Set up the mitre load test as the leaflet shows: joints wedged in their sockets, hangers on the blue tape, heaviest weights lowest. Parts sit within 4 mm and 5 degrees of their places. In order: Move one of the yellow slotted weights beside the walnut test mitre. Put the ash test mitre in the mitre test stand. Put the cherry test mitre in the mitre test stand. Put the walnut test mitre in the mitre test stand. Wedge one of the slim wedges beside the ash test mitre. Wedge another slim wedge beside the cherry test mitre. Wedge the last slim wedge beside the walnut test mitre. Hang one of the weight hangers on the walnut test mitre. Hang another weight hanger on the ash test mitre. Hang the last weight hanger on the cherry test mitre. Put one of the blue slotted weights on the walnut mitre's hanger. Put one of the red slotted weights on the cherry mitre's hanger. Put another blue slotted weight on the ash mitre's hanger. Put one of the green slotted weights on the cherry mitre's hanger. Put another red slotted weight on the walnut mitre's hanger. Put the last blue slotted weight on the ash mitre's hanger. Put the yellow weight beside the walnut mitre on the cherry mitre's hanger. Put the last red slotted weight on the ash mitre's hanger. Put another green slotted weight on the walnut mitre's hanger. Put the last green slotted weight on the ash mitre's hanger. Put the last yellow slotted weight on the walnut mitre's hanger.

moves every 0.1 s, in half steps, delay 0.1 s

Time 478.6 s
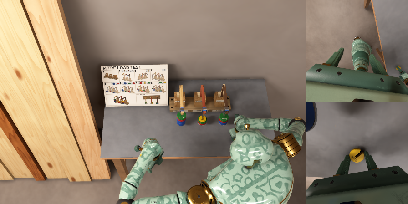C561 R611985451500600500595500531043e680911435 L487911385503600494559503581078e457861321

hold
hold
R500500500500500500523
hold
hold
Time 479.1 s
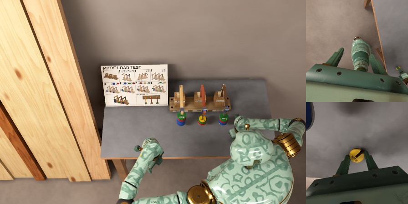C561 R611986451500600500595500531058e680911435 L487911385503600494559503581078e457861321

hold
R500494500
R500474500502502499500
R500454500504504500500
R497454499513516499500
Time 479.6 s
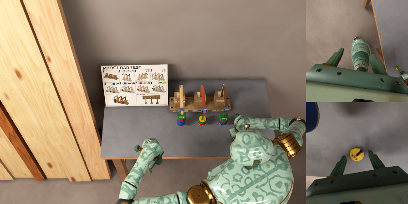C561 R611982451500600501595499530066e680910435 L487911385503600494559503581078e457861321

R496468500525528494500
R496482500535540492500
R496488500542548492500e472542475
R494490499545552493500
R496490498547554492500
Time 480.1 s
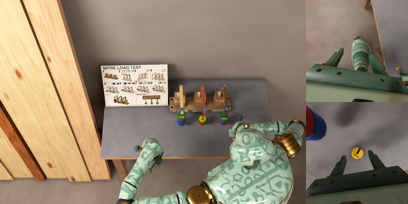C561 R611976451510596526600491497066e678913434 L487911385503600494559503581078e457861321

R496488498546552490500
R495488496546550490500
R497488495546550490500
R499488494543548490500e431568390
R500490493532538491500e439552399
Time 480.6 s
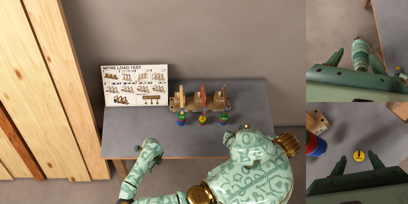C561 R610973450535578551586495449066e665929419 L487911385503600494559503581078e457861321

R502494492522526493500e458530429
R501498497512512497500
R502500499
hold
hold
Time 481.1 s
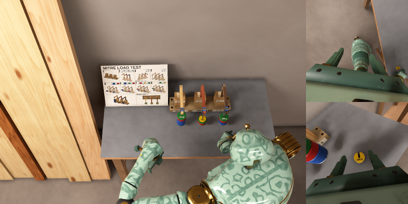C561 R610972449546570555576500435066e655937404 L487911385503600494559503581078e457861321

R504516502e501500502
R509534506500502500500e504498507
R511542507
R510538508
R507534507500500500500
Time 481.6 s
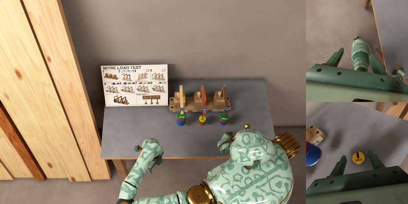C561 R612979450547569555576500435066e657936406 L487911385503600494559503581078e457861321

R506528506
R505520504
R504512502
hold
hold
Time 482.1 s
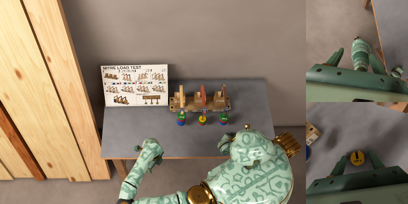C561 R613985452547569555576500435066e657935410 L487911385503600494559503581078e457861321

R500500500
R500500500500500500460
R500500500500500500460
R500500500500500500460
R502500499500500500490
R502500499500500500490
R500500500500500500490
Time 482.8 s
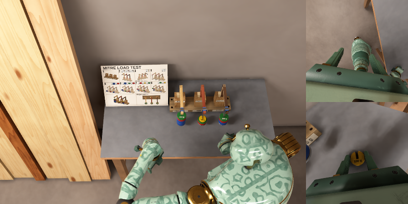C561 R613985452547569555576500435043e658935410 L487911385503600494559503581078e457861321

hold
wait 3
R500478500
R496456500500496500500
R483438503500484500500
R468428509500468500500
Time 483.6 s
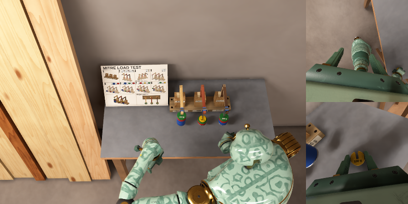C561 R612979452545570555577500437043e658935409 L487911385503600494559503581078e457861321

R450418515502452499500e512484545
R438412518502442499500e511474566
R432412516499438498500e508466577
R434416515499438498500
R450436510500452500500
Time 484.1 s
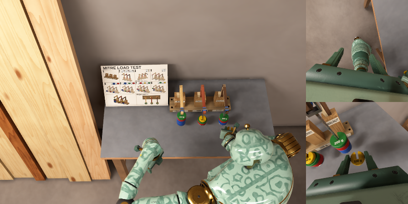C561 R597957456515570570598500479043e660930420 L487911385503600494559503581078e457861321

R467456507500468500500
R483478503500484500500
hold
hold
hold
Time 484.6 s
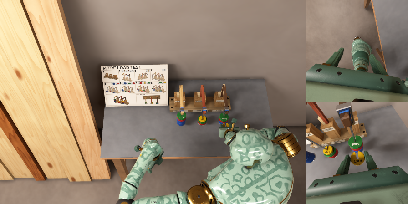C561 R591949457500569572600500500043e661924430 L487911385503600494559503581078e457861321

R501500521498502501500
R501502542
R502504548497500499500
R502502541
R501500532
